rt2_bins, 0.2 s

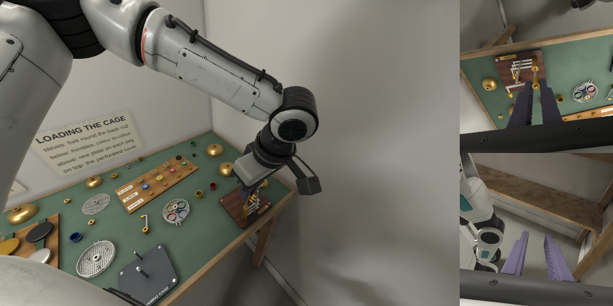R 243 -161 703, 13 88 -46, 99 -14 0, 30. L 412 84 1009, 14 23 -96, -85 52 0, 14. Base. Camera 149 31 1362, 72 28 -64, 36 -93 0

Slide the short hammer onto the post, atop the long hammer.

0 128 128 128 128 128 128 195 128 128 106 127 128 124 255 128 128 128
